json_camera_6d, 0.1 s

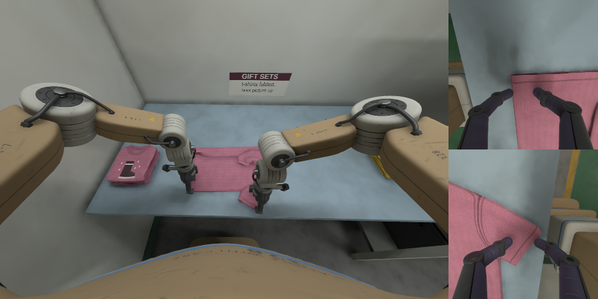R 124 202 588, 1 61 79, 0 79 -61, 37, tips 0 -27 146, 0 26 146. L -133 145 631, 0 61 79, 0 -79 61, 33, tips 0 25 146, 0 -25 146. Base. Head 0 52. Camera 621, 0 -61 -79
{"right": {"position": [0.124, 0.202, 0.588], "rotation": [1.000, 0.000, -0.007, -0.004, 0.791, -0.612], "gripper": 0.037, "thumb": [0.000, -0.027, 0.146], "index": [0.000, 0.026, 0.146]}, "left": {"position": [-0.133, 0.145, 0.631], "rotation": [-1.000, 0.001, 0.001, 0.000, -0.789, 0.614], "gripper": 0.033, "thumb": [0.000, 0.025, 0.146], "index": [0.000, -0.025, 0.146]}, "base": [0.000, 0.000, 0.000], "head": [0.002, 0.908]}

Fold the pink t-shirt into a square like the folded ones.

{"right": {"position": [0.124, 0.209, 0.597], "rotation": [1.000, 0.004, -0.006, -0.007, 0.792, -0.611], "gripper": 0.037, "thumb": [0.000, -0.027, 0.145], "index": [0.000, 0.026, 0.146]}, "left": {"position": [-0.133, 0.152, 0.641], "rotation": [-1.000, -0.006, 0.007, 0.009, -0.793, 0.609], "gripper": 0.033, "thumb": [0.000, 0.026, 0.146], "index": [0.000, -0.024, 0.146]}, "base": [0.000, 0.000, 0.000], "head": [0.001, 0.908]}
